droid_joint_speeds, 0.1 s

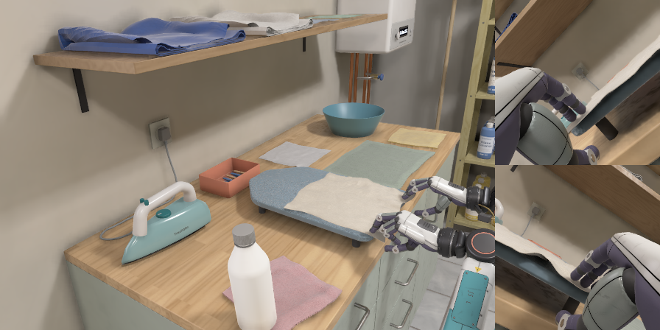R joints 22 37 -26 124 -164 31 -146, 562 -82 902, 61 44 -66, 63 23 74, 40, tips 15 20 122, 21 75 123, 4 75 123, -13 76 119, -28 78 107. L joints 22 18 -50 133 -57 -93 50, 487 114 902, 66 35 -66, -63 -22 -74, 40, tips 15 -20 122, 23 -75 123, 6 -75 123, -8 -32 78, -18 -32 71. Torso joints 309. Camera -92 780 1459, 82 -43 -39, -48 -87 -5

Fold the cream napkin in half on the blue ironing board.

[0.01, 0.03, 0.00, -0.01, 0.03, -0.02, 0.00, 0.57, 0.000, 0.000, 0.000, 0.000, 0.000, 0.000, 0.000, 0.000, 0.000, 0.000, 0.000, 0.000, 0.000, 0.000, 0.000, 0.01, -0.02, 0.00, -0.03, 0.00, 0.01, 0.00, 0.57, 0.000, 0.000, 0.000, 0.000, 0.000, 0.000, 0.000, 0.000, 0.000, 0.000, 0.000, 0.000, 0.000, 0.000, 0.000, 0.000]
